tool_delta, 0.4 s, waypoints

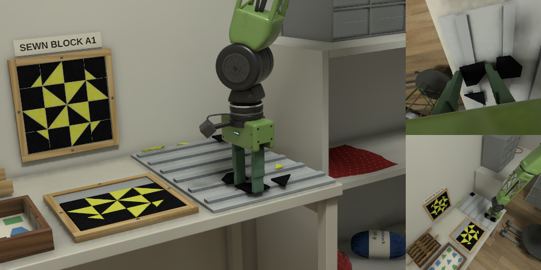R 67 421 1128, -1 100 0, -52 0 85, 49. Base. Camera 442, -1 27 96, 100 5 0

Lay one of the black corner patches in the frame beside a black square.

R502500487500500500496 B500500500
